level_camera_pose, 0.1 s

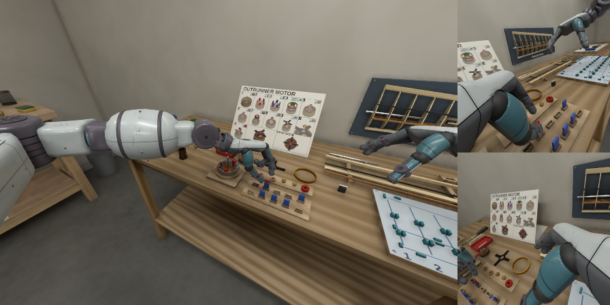R 414 259 367, -66 74 15, 24 1 97, 119, tips 21 -14 152, 30 130 154, 6 130 155. L 128 371 442, 45 86 -26, -83 29 -48, 11, tips 22 -36 153, 23 -80 155, 8 -54 93. Base. Head 29 32. Camera 436, 0 54 84, 100 0 0
R603565342434574515524501597119t500500500i500500500m500500500 L532593360545586474417529452011t500500500i500500500m500500500 B500500500 E500500

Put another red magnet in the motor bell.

L533593361538589476411529466012t499501501
